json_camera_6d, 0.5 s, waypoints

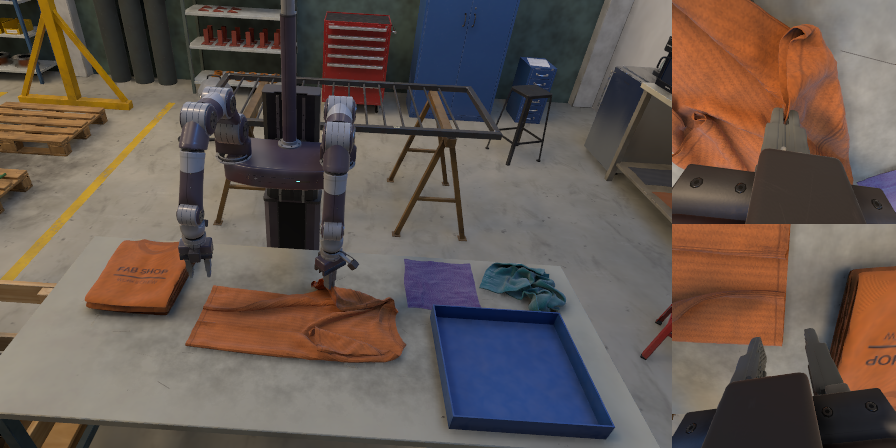R -431 153 1426, -5 81 58, -99 4 -14, 43. L -22 198 1493, -5 81 58, 74 -36 57, 4. Base. Camera 1952, 5 -81 -58
{"right": {"position": [-0.431, 0.153, 1.426], "rotation": [0.130, 0.584, -0.801, -0.990, 0.035, -0.135], "gripper": 0.043}, "left": {"position": [-0.022, 0.198, 1.493], "rotation": [-0.669, -0.460, 0.584, 0.741, -0.357, 0.568], "gripper": 0.004}, "base": [0.000, 0.000, 0.000]}

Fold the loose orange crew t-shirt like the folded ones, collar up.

{"right": {"position": [-0.431, 0.153, 1.425], "rotation": [0.130, 0.583, -0.802, -0.990, 0.035, -0.135], "gripper": 0.043}, "left": {"position": [0.029, 0.130, 1.500], "rotation": [-0.857, -0.337, 0.391, 0.514, -0.484, 0.708], "gripper": 0.005}, "base": [0.000, 0.000, 0.000]}
